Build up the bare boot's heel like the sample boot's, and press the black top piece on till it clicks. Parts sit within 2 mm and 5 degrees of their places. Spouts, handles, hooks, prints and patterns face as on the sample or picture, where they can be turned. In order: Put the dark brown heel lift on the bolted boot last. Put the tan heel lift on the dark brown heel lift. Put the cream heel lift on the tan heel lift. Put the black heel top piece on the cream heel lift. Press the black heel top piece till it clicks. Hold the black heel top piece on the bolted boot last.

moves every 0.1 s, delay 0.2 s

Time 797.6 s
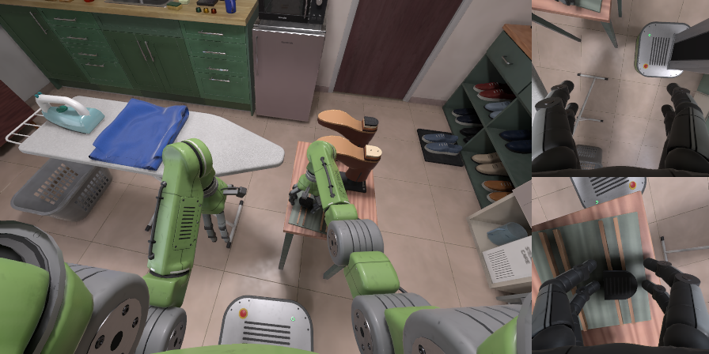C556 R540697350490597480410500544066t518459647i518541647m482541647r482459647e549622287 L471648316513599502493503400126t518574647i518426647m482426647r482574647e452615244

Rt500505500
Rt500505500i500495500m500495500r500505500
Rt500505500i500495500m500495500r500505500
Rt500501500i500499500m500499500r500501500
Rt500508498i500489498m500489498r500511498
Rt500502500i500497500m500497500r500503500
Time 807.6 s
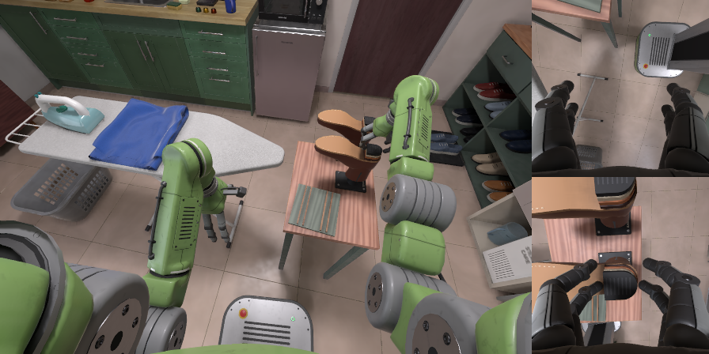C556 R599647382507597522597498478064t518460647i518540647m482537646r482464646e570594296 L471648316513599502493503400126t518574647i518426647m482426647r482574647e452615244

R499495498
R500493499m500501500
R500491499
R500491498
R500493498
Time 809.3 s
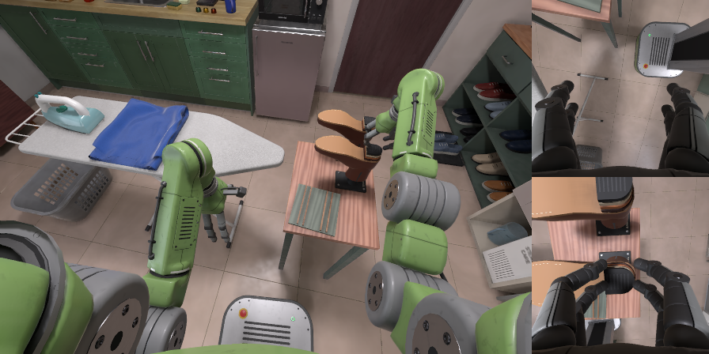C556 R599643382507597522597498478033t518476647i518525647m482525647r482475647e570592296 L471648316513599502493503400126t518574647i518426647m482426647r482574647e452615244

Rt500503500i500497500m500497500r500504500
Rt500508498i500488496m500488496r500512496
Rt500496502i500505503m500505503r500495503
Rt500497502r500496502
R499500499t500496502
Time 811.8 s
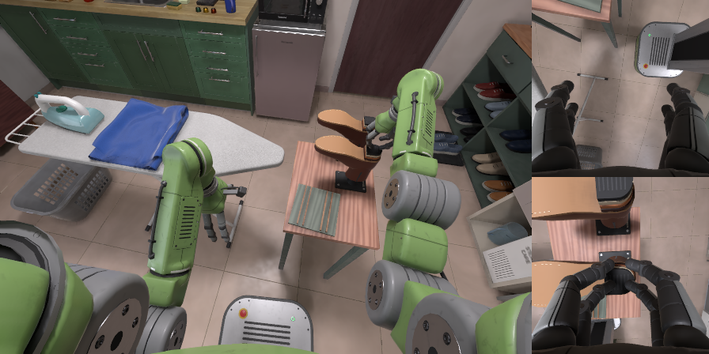C556 R599643382506597522597498478014t518485647i518515646m482514648r482484649e570591296 L471648316513599501493502400126t518574647i518426647m482426647r482574647e452615244

hold
hold
Rt500495500i500505500m500505500r500495500
Rt500489500i500511500m500511500r500489500
Rt500485500i500516500m500516500r500484500
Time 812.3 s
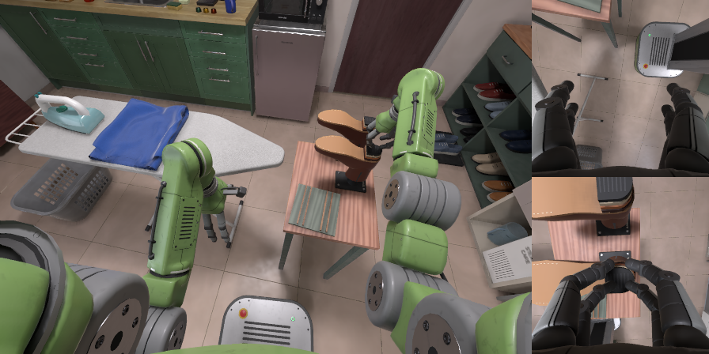C556 R599643382507597522597498478014t518485647i518515646m482515647r482485647e570592296 L471648316513599502493503400126t518574647i518426647m482426647r482574647e452615245

Rt500483500i500518500m500518500r500482500
Rt500486500i500516500m500515500r500484500
Rt500491500m500510500
hold
hold
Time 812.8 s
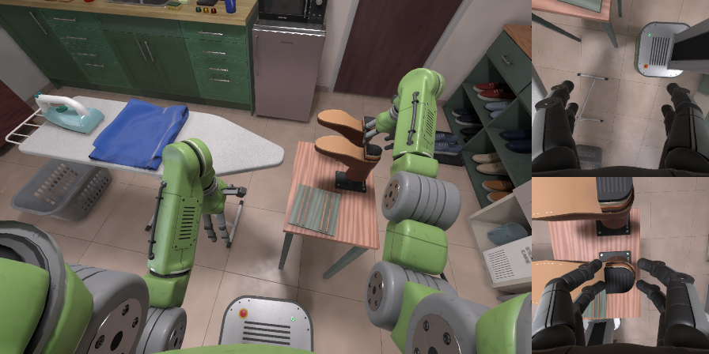C556 R599643382507597522597498478053t518465647i518534647m482534647r482466647e570592296 L471648316513599502493503400126t518574647i518426647m482426647r482574647e452615244

R499501499
R499502499
R499505499e500506501
R499508499e500507501
R499508499e499506501
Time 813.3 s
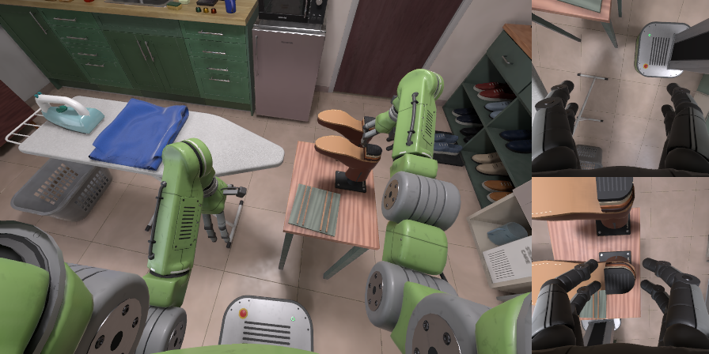C556 R599643382507597522597498478063t518461647i518539647m482539647r482461647e570592296 L471648316513599502493503400126t518574647i518426647m482426647r482574647e452615244

R499506499
R499504499
hold
hold
hold
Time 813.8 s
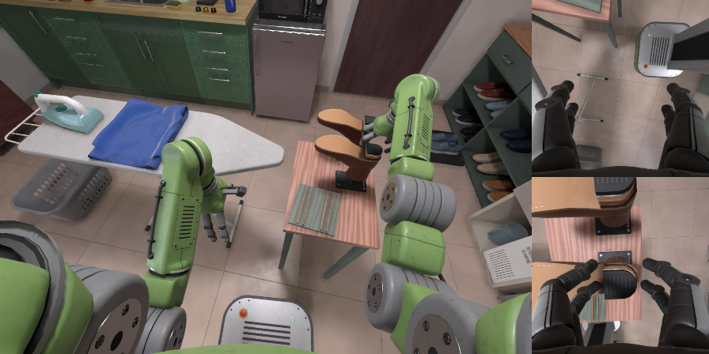C556 R599646382507597522597498478063t518461647i518539647m482539647r482461647e570594295 L471647316513599501493502400126t518574647i518426647m482426647r482574647e452614244

Rt500505500i500495500m500495500r500505500
hold
Rt500505500i500495500m500495500r500505500
Rt500504500i500495500m500495500r500505500
Rt500507498i500491498m500490498r500510498
Rt500502500i500498500m500498500r500502500
Ri500499500m500499500r500502500
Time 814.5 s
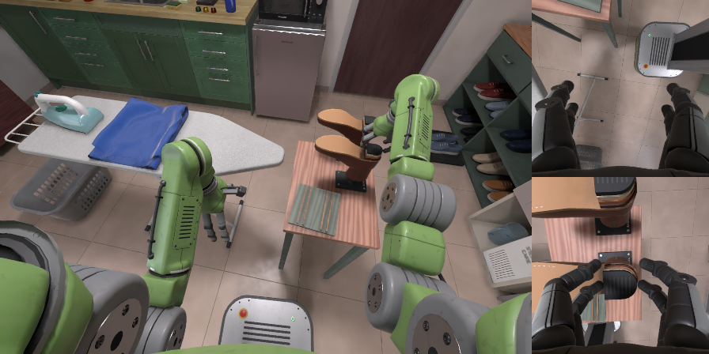C556 R599646382507597522597498478052t518466647i518534647m482534647r482466647e570594295 L471647316513599502493503400126t518574647i518426647m482426647r482574647e452614245

Ri500502501m500499500
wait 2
R499498499m500498499r500503499
R499497499m500497499r500504499
R499496499
R500496499
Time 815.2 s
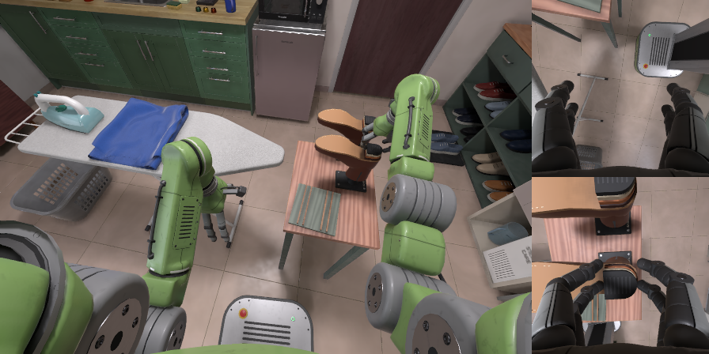C556 R599646382507597522597498478047t518468647i518531647m482533647r482467647e570594295 L471647316513599502493503400126t518574647i518426647m482426647r482574647e452614244

R500496499m500496500r500504499
hold
Rr500505499
hold
Rm500496499r500506499
hold
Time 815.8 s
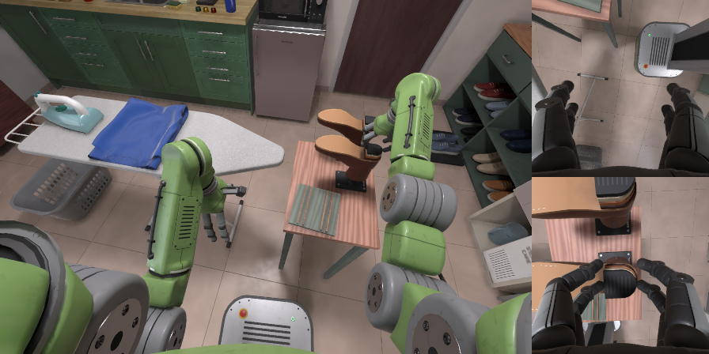C556 R599645382507597522597498478047t518468647i518531647m482532647r482467647e570593295 L471647316513599501493502400126t518574647i518426647m482426647r482574647e452614244

hold
Rt500494500i500506500m500502499r500500499
Rt500489500i500511500m500509499r500493500
Rt500488499i500512500m500513499r500490499
Rt500492500m500511500r500490500
Rm500506500
Ri500502500
R499498498
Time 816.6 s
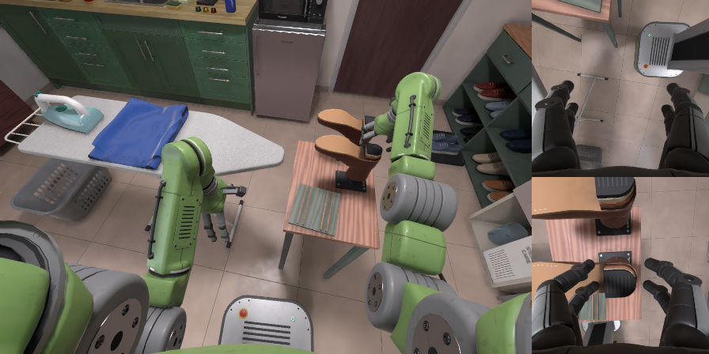C556 R599645382507597522597498478071t518456647i518543647m482544646r482458646e570593296 L471647316513599502493503400126t518574647i518426647m482426647r482574647e452614245

R499494498
R498486495
R498477492
R496471484e498498493 Le500499501
R494466475e496499485
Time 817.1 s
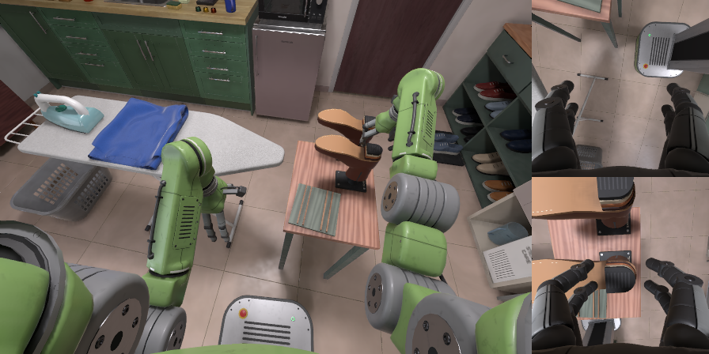C556 R599641381507597522597498478073t518455647i518544647m482545646r482456646e570592295 L471647316513599501493502400126t518574647i518426647m482426647r482574647e452614244

R493469470e495497481
R493477470
R494486475
R497493484
R499497492e499502497
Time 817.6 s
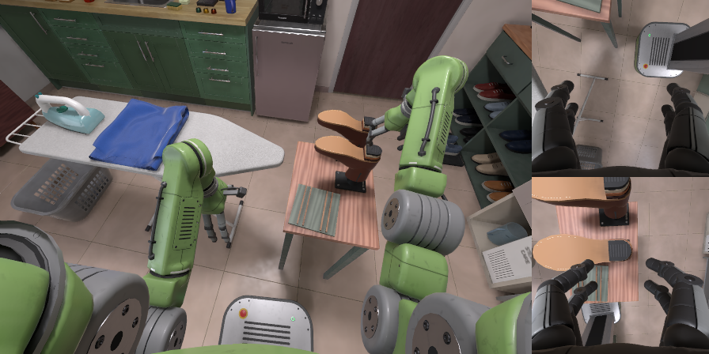C555 R596627368507597523597498478073t518455647i518544647m482545646r482456646e568592286 L471648316513599502493503400126t518574647i518426647m482426647r482574647e452615245

Re500502500
hold
R499499499
hold
R499499498
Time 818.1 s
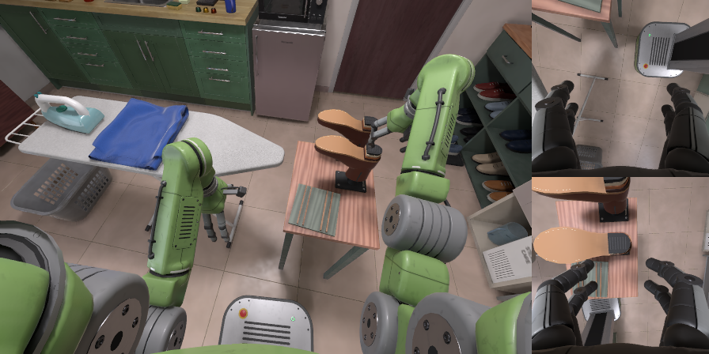C556 R595626365507597522597498478073t518455647i518544647m482545646r482456646e567592283 L471648316513599501493502400126t518574647i518426647m482426647r482574647e452614244

hold
hold
hold
hold
hold
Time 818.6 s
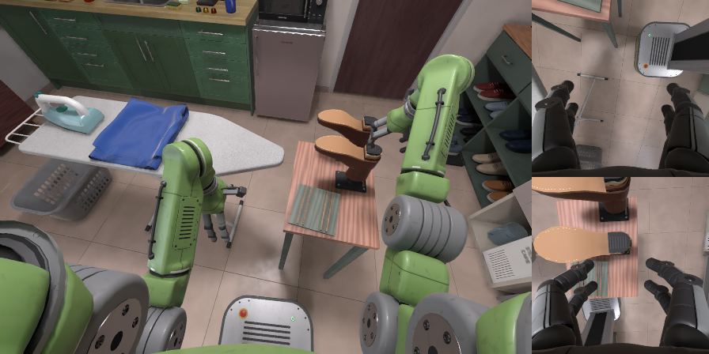C556 R595626365507597522597498478073t518455647i518544647m482545646r482456646e567592283 L471648317513599502493503400126t518574647i518426647m482426647r482574647e452614245

hold
hold
hold
hold
hold
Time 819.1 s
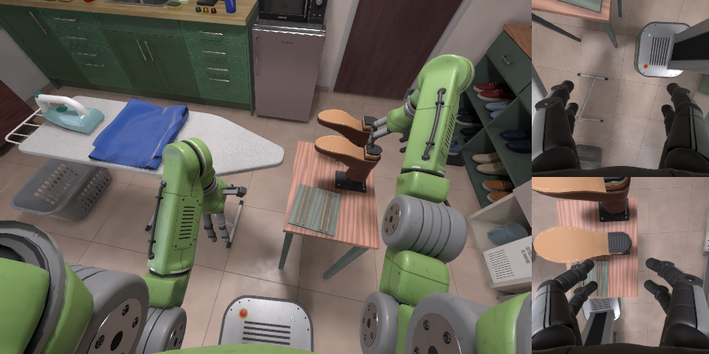C556 R595626365507597522597498478073t518455647i518544647m482545646r482456646e567592283 L471648316513599502493503400126t518574647i518426647m482426647r482574647e452614245

done
